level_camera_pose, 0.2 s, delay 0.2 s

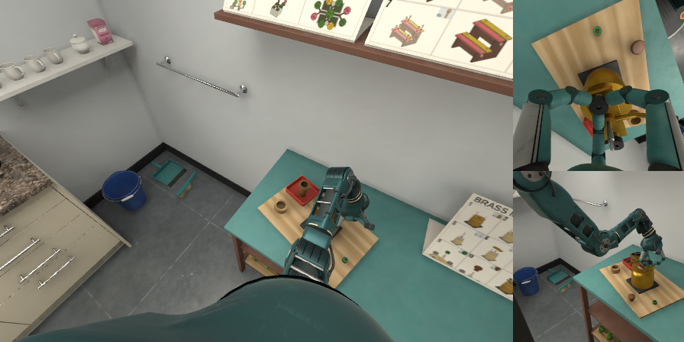R 311 749 368, 0 100 -1, -98 0 19, 25, tips 0 -20 136, 18 10 137, -19 11 137. Base. Camera 918, 0 78 62, 100 0 0
R578687342500600499402500519025t500500500i500500500m500500500 B500500500

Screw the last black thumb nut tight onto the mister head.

R577687342500600500420500561005t500520485i474485476m527484475
